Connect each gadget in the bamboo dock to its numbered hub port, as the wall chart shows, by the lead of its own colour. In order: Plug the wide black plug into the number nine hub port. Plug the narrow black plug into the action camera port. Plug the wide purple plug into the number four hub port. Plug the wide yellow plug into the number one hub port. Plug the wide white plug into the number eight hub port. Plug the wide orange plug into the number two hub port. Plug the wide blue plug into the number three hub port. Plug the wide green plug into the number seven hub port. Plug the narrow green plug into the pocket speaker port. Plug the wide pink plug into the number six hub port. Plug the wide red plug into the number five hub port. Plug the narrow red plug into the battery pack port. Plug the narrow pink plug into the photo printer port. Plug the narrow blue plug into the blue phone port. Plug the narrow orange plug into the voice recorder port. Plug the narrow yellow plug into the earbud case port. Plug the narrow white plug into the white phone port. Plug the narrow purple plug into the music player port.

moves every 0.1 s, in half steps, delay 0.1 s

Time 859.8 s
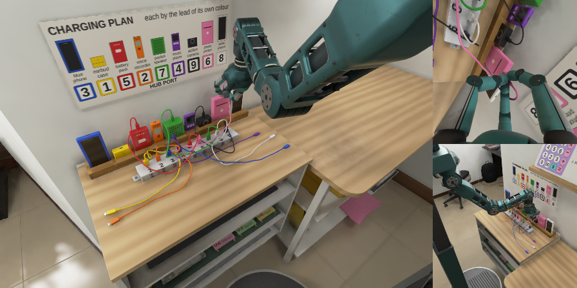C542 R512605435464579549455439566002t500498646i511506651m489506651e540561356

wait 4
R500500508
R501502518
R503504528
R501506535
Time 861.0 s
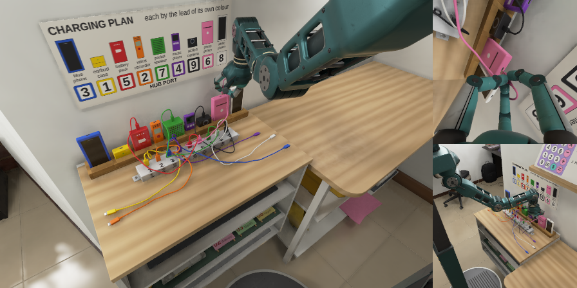C542 R511607445464579549456439566002t500498646i511506651m489506651e539554364

R492506517
R494504508
hold
hold
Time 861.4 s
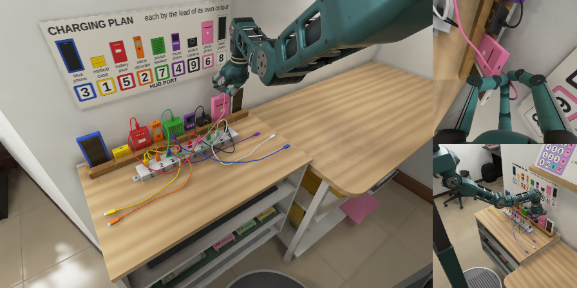C542 R510608449464579549456439566002t500498646i511506651m489506651e538549368

hold
R500500500
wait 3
R500504502498500499500
R499508502
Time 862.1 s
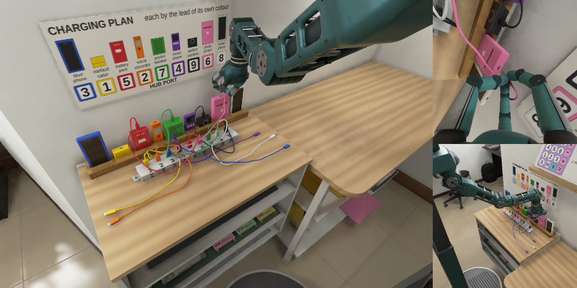C542 R509608449464579549456439566002t500498646i511506651m489506651e538549368

R499508502498500499500
R500510500
R500508500
R500508500
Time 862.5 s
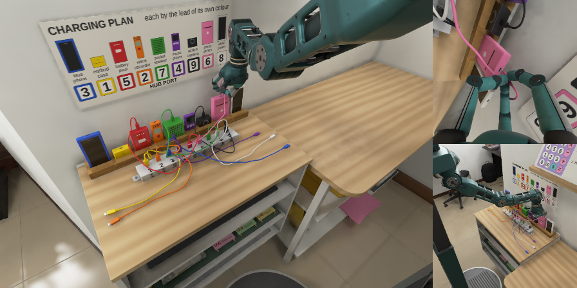C542 R509611450465581547455441567002t500498646i511506651m489506651e537547370

R500506500
R500506500
R500506500
R500506498t500508495
